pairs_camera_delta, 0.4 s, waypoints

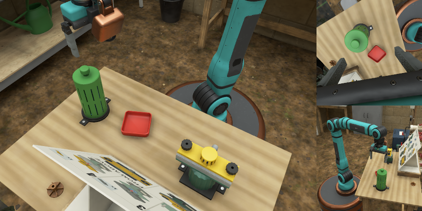R -175 -172 701, -1 65 76, 71 -53 47, 110. Camera 695, 1 -65 -76

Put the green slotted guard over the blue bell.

position x=+6 y=-3 z=+0 rotation rx=+0.1 ry=+0.1 rz=-0.1
